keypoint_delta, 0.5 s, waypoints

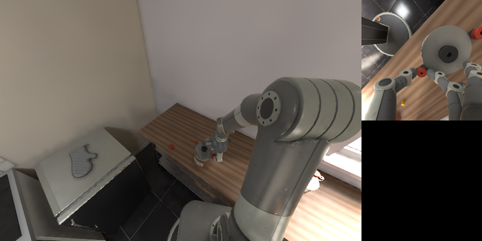R 220 704 410, 0 100 0, -10 0 100, 21, tips 0 -23 176, 30 105 171, 0 21 178, -30 105 171. Base. Camera 883, 0 69 72, 100 0 0

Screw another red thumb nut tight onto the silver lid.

R500500500491500518508500482t500525488i500497501m500463481r500497501 B500500500
